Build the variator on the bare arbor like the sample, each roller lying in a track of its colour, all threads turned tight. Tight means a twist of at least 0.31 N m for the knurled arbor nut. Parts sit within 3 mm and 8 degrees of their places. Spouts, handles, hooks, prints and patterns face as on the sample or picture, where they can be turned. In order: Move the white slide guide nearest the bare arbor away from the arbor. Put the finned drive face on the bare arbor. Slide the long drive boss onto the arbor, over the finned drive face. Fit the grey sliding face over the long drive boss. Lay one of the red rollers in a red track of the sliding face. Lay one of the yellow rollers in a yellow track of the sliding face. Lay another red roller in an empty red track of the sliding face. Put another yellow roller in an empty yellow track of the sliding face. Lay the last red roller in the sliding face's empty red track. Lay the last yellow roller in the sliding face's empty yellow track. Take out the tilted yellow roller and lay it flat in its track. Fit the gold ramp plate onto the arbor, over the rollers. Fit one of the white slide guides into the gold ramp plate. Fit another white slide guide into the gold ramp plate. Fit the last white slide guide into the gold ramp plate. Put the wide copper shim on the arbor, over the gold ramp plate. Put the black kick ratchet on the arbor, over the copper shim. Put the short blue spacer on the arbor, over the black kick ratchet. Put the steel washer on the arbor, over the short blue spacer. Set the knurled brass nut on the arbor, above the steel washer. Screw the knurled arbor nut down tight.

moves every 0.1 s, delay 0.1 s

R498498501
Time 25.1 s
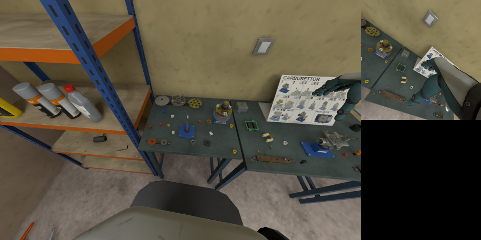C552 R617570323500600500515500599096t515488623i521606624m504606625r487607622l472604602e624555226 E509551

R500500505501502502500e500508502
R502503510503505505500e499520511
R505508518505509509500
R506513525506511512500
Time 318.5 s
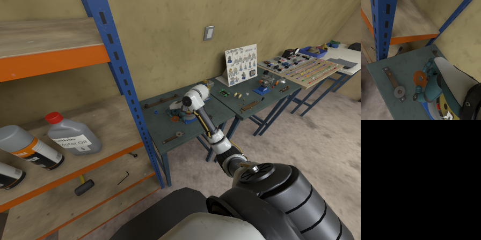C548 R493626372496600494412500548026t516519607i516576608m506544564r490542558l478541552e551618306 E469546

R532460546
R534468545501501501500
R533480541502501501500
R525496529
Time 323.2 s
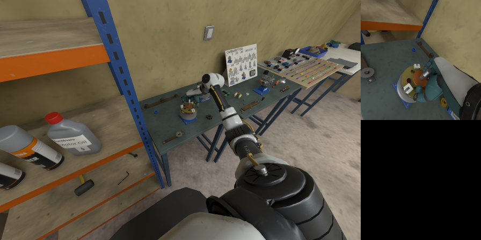C548 R512628398486598488412493548026t516520606i516577608m506544564r490542558l478541552e558602319 E469546

hold
hold
R500499498499500501500t501501500i500497499
Rt499500500i500499500
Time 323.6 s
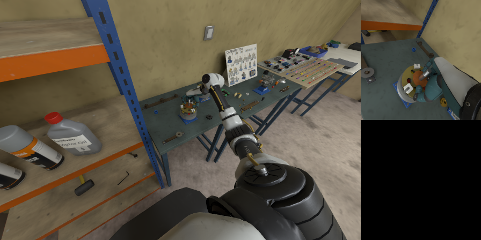C548 R512628398486598488412494548026t516519606i516577608m506544564r490542558l478541552e558602319 E469546

R500498498499500501500t499498501i500502501
R500497498t499496503i499504504
R501492499t499495503i499504504
R501486500501500499500
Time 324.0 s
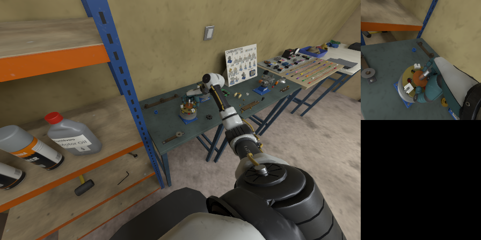C548 R512628398485598487412493548030t515517608i515580610m506544564r490542558l478541552e558602319 E469546

R501482501t500498501m500500502r500500501l500500501
R501483501t500499501m500499505r500499504l500500503
R501489500501500500500t500499501i500500499m500499507
R500494499t500499501m500500506r500500504l500500503
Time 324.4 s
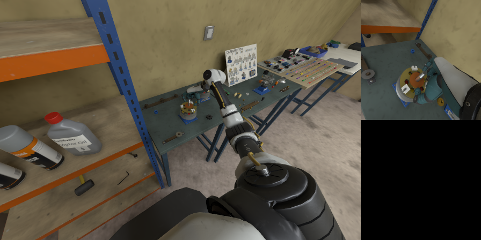C548 R513623399486598487412494548034t515514610i515581612m506544567r490541560l478541554e558600321 E469546

Rm500500505r500501503l501498503
Rr500500502l501498503
Rm500500502r500500502l501499503
R503496500500501500500t500502500i500497500r500499502
R510493502499503501500t501508499i501492498m500500499r500499500l501500500
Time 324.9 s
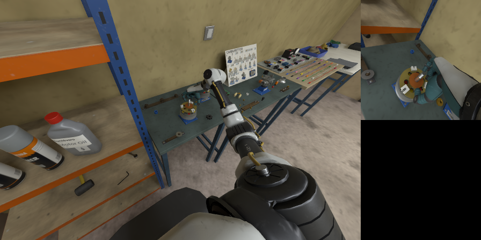C548 R513622399486598488412493548034t515513611i515581611m506543574r490541564l479539558e558600321 E469546

R521495504498508501500t500502500i500497500m500500501r500499501l500500501
R534501505497514502500t501507499i501493498m500500498r500500499l500500499
R545512505496519503500t501512497i502489496m500500497r500500497l500500497
R554521505495522504500t501515496i502486495l501500497
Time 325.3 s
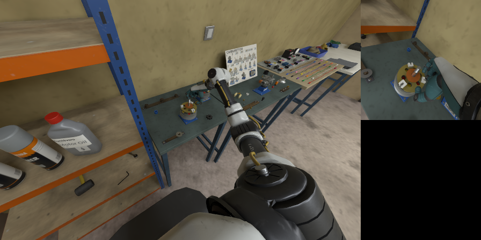C548 R520622401483598487417493556027t515518610i516576610m506543574r490540565l478539559e564598320 E469546

R556530502494524503500t500494498i499507499m500500502r500500502l501500501
R553537498493524502500t500488499r500500502l500500502
R544540494494521501500r500500502l500500502
R536540492496517500500r500500501l500500501
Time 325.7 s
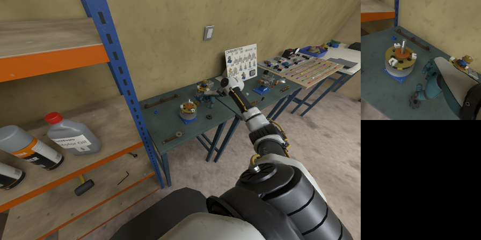C548 R540632402475596486438495578023t516521607i516574608m506543573r490540565l479539558e579594312 E469546

R525535491497512499500t500499500
R513527492498507499500r500500501
R504518495499504500500
R499508497
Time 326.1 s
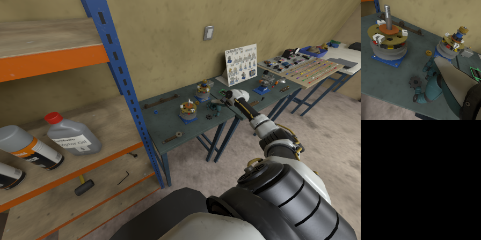C548 R550646400473595486453500588030t516516607i516578608m506543574r490540566l479539559e585594306 E469546

hold
hold
hold
R498504498500500499500
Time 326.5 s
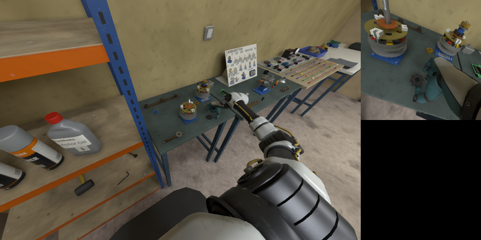C548 R550649399472595486454500589030t516516607i516578608m506543574r490540566l479539559e585595305 E469546

R495510498
R494515497
R494514497
R497508497
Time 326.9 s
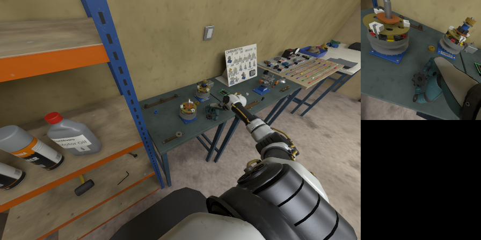C548 R549653399473595486454500589030t516516607i516578608m506543574r490540566l479539559e583598305 E469546

hold
hold
Rt500503500i500495500
R499499499t501505499i501495500
Rt501506499i501495500
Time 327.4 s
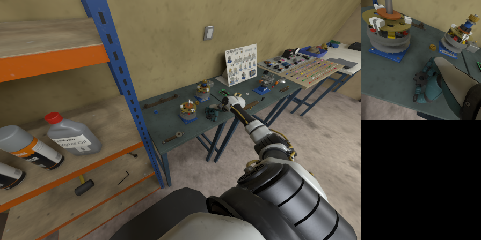C548 R549655399473595486454500589029t516516607i516577608m506543574r490540566l479539559e582599305 E469546

Ri501495500
Rt500499500i500499500
Rt499501500i500497499m500500499r500500499l500500499
Rt500504499i501495498m500500497r500500497l501500497
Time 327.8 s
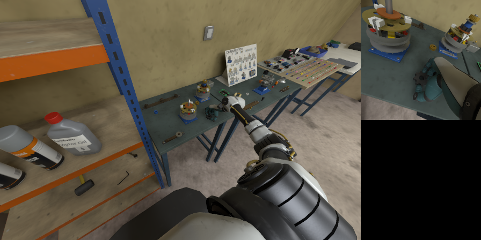C548 R549655399473595486454500589023t517520607i517573608m506543574r490540566l479539559e582600305 E469546

Rt500506499i501494498
R499497498t501506499i501493498m500500497r500500497
R499491499t501507498m500500497r500500497l501501497
R498483499t501506499i501494499m500500497
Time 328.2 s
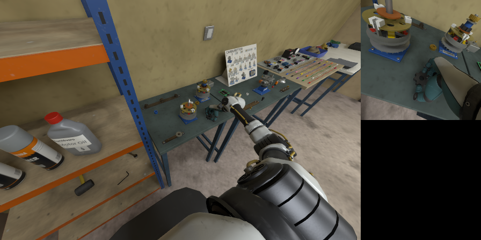C548 R549655398473595486454500589022t516520606i517572607m506544571r490540563l479539557e582600305 E469546

R493471500500501499500t500504499i500497499m500500497r500500497
R485461501499501498500t500503499i500497499m500500497r500501498l500501498
R475451503499503497500i500496499
R466445504498505497500t501504499i501495499m500501498r500501499
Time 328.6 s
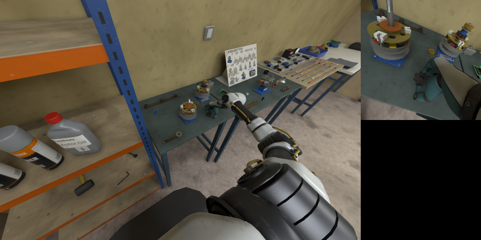C548 R546647399474595486455501589022t516521607i517572608m506544567r490540560l479540554e584596305 E469546

R460443503497507497500i501494498m500501498r500501498l500501499
R457444502497509497500t500505499m500501498
R455445500499511498500t500506499i501493498l500501498
R455447497501513499500t500506498i501493498m500500498r499501499
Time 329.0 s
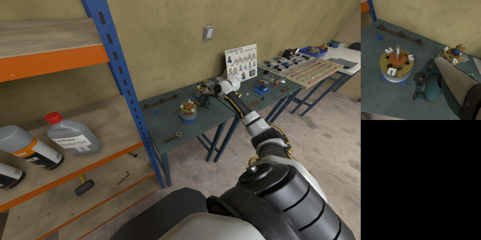C548 R533626400476596485463505593023t517521607i517572608m506545564r490541558l479541552e578597310 E469546

R456458494503514502500
R458470492504513504500r500501499
R469491492503510504500
R481504495
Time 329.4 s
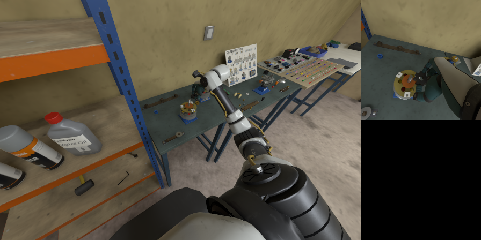C548 R516611399473596492479502598022t517521607i517572608m506545563r490542557l478542551e564604315 E469546

R493509497500502501500
hold
hold
hold
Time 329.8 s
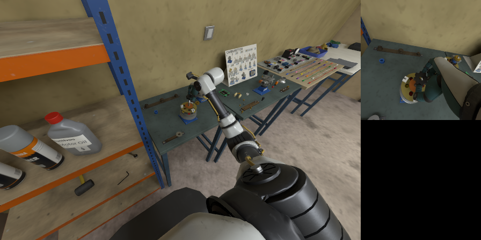C548 R512612398470595494484501599022t517521607i517572608m506545563r490542556l478542551e560608314 E469546

R499498498
hold
hold
R499499499
hold
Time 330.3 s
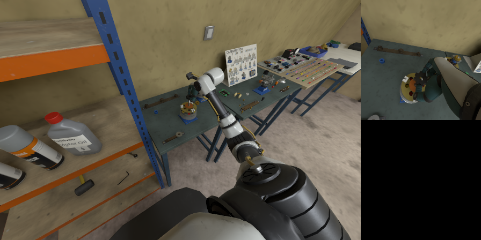C548 R512612398470595494484501599022t517521607i517572608m506545563r490542556l478542551e560608314 E469546

hold
hold
R499500498500502502500
R500503498500503504500
R500506498
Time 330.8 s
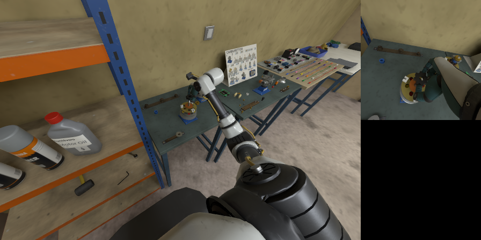C548 R511613398469595495485501599022t517521607i517572608m506545563r490542556l478542551e560608313 E469546

R500508498
R499510498
R499512498
R500512499
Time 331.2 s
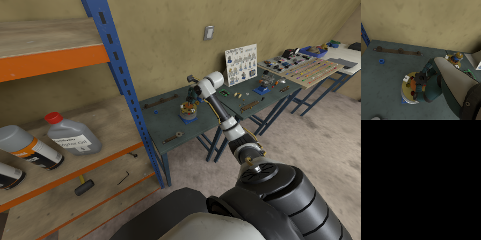C548 R511617398466594495487500599022t517521607i517572608m506545563r490542556l478542551e562609311 E469546

R500512499
R500514499
R499516498
R499514499
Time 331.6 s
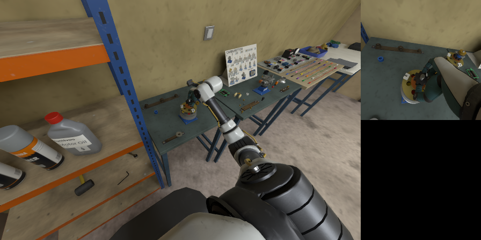C548 R511622398467594495487500599022t517521607i517572608m506545563r490542556l478542551e562611309 E469546

R499510499
R500504499
R500500498500501500500
hold
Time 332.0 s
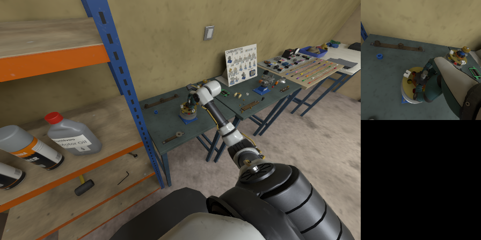C548 R511627398467594495487500599022t517521606i517572608m506545563r490542556l478542551e561613308 E469546

hold
R499498499500500501500t501505499i501495499
R499498499500500502500t500502500i500498500
Rt500499500i500501500
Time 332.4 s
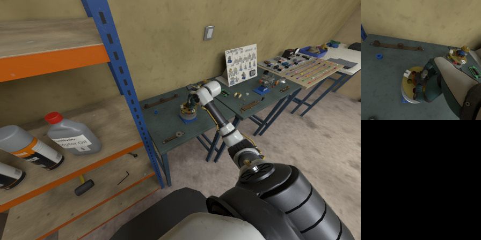C548 R511627398466594495487501599022t517521607i517572608m506545563r490542556l478542551e561613308 E469546

R500497499t498497500i500503500
R502492499t499496500i500503500
R504487499500500499500
R505483499t501499500i500502500m500499503r500499502l500499501
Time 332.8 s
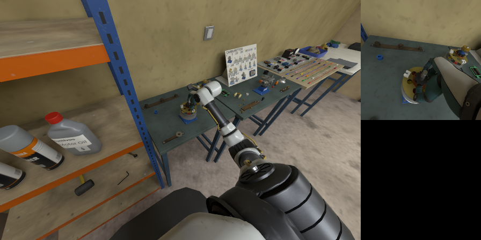C548 R511626398465593495488501599027t515518607i517575608m506545563r490542556l478542551e562612308 E469546

R504485499500500499500m500499506r500497503l501497503
R503489499m500500507r500498506l500499504
Rm500500506r500499504l500499503
Rm500500506r500500503l500501504
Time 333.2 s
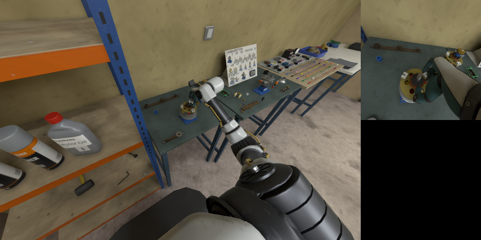C548 R513622398466594495488501599028t516517607i517577608m506544568r490540560l479540553e564610309 E469546

R499498499r500500502l501499504
Rr500500502l501499504
R500494499t500503499i500498499r500500503
R502486499501501500500t500508499i500493498m500500499r500501501l500500499
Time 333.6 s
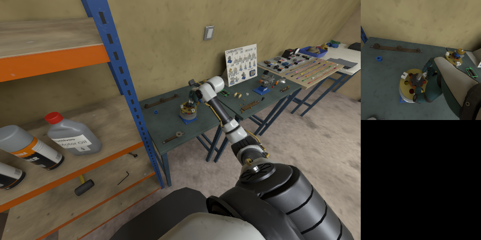C548 R513621398466594495488501599028t516517607i517577608m506544574r490540563l479539558e564610310 E469546

R495478501500503500500t500504499i500497499m500500501r500500502l500500501
R480474503499505501500t501508499i501492498m500500498r500501499l500500499
R460480506498505503500t500499500i500498500m500500501r500500501l500500501
R445493509499505503500t501503499i501494499m500500498r499500498l500500499
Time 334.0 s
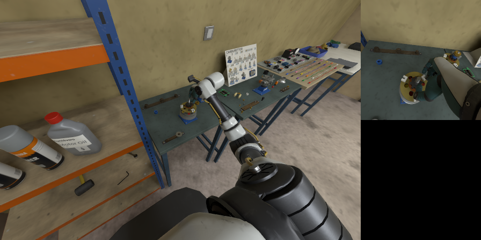C548 R511615399465594496491501600019t516523606i517571607m506544574r491540565l479539559e560609312 E469546

R439509510t500496501i499504502m500500501r500500501l500500501
R439521510501502501500m500500501r500500501
R443529509502502500500
R448535508
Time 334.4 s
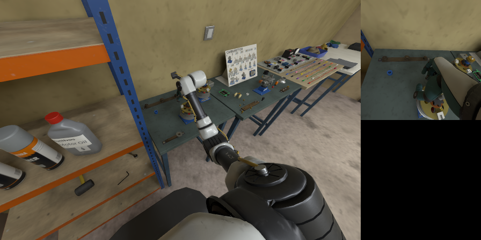C548 R490617403462592496495502600020t517522606i517571608m506544573r490540565l479539559e532613315 E469546

R450539507502501500500
R451543507502501500500
R454543506
R459541505501501499500
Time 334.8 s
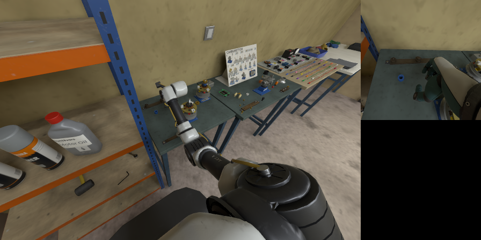C548 R471632407462593499497500600022t517521606i516573608m506544574r490540566l479539560e514614311 E469546

R468535504
R478526503501501500500
R489515501
R496506499
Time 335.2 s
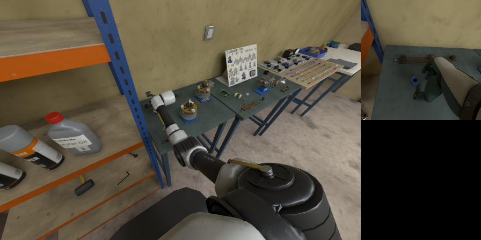C548 R458646409463593499497500600022t517521606i516573608m506544574r490540566l479539560e505611309 E469546

hold
hold
R500498499
hold
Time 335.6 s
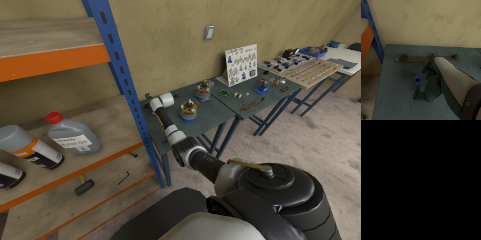C548 R457648409463593500498499600022t517521606i516573608m506544574r490540566l479539560e504611309 E469546

hold
R501497499
R501497500
hold
R500498499
hold
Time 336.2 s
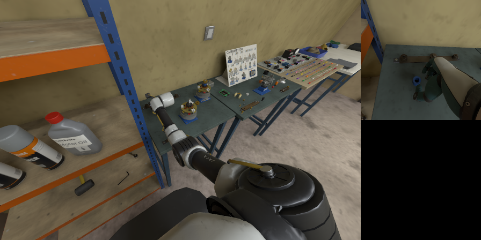C548 R457648409462593500498499600022t517521606i516573608m506544574r490540566l479539560e504611309 E469546

hold
R498505498
R495511498499500500500
R493515497
R493513498
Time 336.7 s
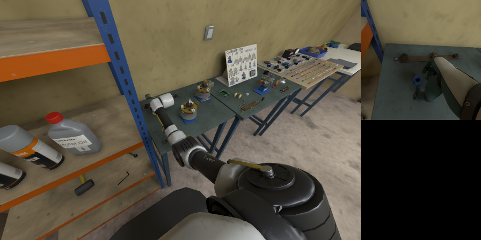C548 R456650409463593499498500600022t517521606i516573608m506544574r490540566l479539560e503611309 E469546

R496508498
R498502499
hold
hold
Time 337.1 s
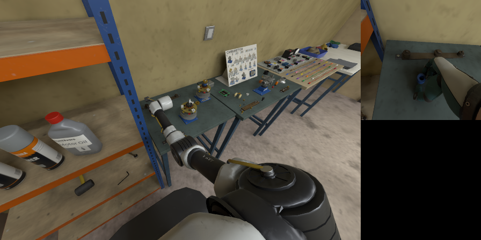C548 R455654409462593499498500600022t517521606i516573608m506544574r490540566l479539560e502610309 E469546

Rt501505500i501495500
hold
Ri501495500
Rt500502500i501495500
Ri501495500
